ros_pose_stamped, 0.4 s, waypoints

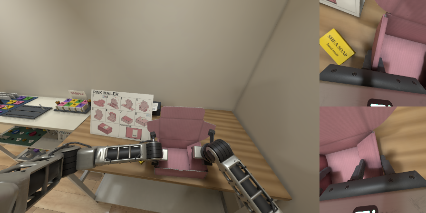R 465 -98 65, 45 11 -89, 16 -99 -4, 46. L 431 112 20, 42 7 -90, 17 -99 0, 9. Base. Camera 123 21 574, 80 20 -57, 24 -97 0
right_pose: {position: {x: 0.4646, y: -0.0978, z: 0.0655}, orientation: {x: -0.969, y: -0.071, z: -0.234, w: 0.038}}
right_gripper: {position: 0.0456}
left_pose: {position: {x: 0.4314, y: 0.1121, z: 0.0197}, orientation: {x: -0.972, y: -0.081, z: -0.218, w: 0.018}}
left_gripper: {position: 0.0090}
base: {forward: 0.0000, left: 0.0000, turn_left: 0.000}

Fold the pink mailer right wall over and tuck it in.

right_pose: {position: {x: 0.4672, y: -0.1037, z: 0.0468}, orientation: {x: -0.970, y: -0.076, z: -0.229, w: 0.020}}
right_gripper: {position: 0.0451}
left_pose: {position: {x: 0.4308, y: 0.1138, z: 0.0026}, orientation: {x: -0.970, y: -0.081, z: -0.229, w: 0.023}}
left_gripper: {position: 0.0000}
base: {forward: 0.0000, left: 0.0000, turn_left: -0.001}
